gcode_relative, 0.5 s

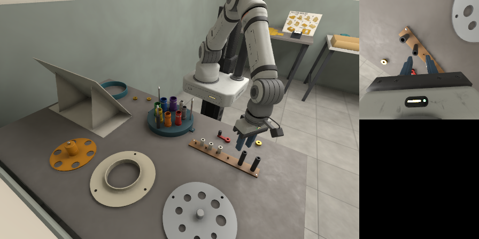R 492 404 116, 0 -1 -100, 87 -49 1, 35. Base. Camera 989 458 578, -64 -44 -63, -60 80 5

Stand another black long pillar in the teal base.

G91 G1 X-3.7 Y8.8 Z-10.2 A-0.1 B0.3 C-0.4 S34.7
